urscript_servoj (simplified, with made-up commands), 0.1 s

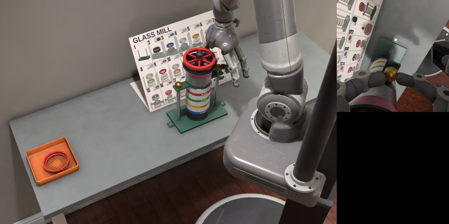R joints -6 12 -50 134 3 46 126, 339 -239 215, 0 0 -100, -98 22 0, 16, tips 0 -24 158, 30 95 176, 0 15 160, -30 94 176. Torso joints 772. Base. Camera -72 879 1235, 33 -60 -73, -88 -47 -2
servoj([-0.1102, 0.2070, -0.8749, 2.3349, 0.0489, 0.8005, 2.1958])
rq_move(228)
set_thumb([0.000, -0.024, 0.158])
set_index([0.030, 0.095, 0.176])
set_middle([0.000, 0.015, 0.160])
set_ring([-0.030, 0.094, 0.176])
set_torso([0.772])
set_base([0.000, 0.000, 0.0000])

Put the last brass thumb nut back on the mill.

servoj([-0.1026, 0.2153, -0.8698, 2.3377, 0.0628, 0.7907, 2.1866])
rq_move(253)
set_thumb([0.000, -0.019, 0.156])
set_middle([0.000, 0.007, 0.156])
set_base([0.000, 0.000, -0.0004])
